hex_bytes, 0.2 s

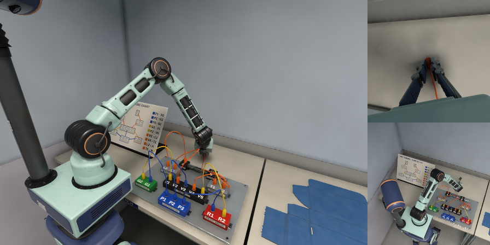R 140 594 914, 14 78 61, 98 0 -22, 14. Base. Camera 617, 1 39 92, 100 -2 0

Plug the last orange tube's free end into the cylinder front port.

870804771800800800F42800800800
